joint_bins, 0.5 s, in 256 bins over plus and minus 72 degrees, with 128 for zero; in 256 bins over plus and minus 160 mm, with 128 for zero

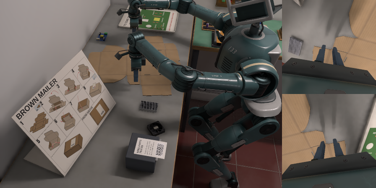R joints 96 40 -85 63 -96 101 -162, 582 -340 61, 2 -9 -100, 6 -99 9, 27. L joints 99 11 -89 63 -87 100 -124, 554 63 62, 0 8 -100, 7 -99 -8, 24. Torso joints 262. Base. Camera 507 1119 946, 1 -73 -69, -100 -3 1

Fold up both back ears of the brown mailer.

128 127 128 126 128 128 127 1 128 127 128 126 128 128 127 0 128 128 128 128
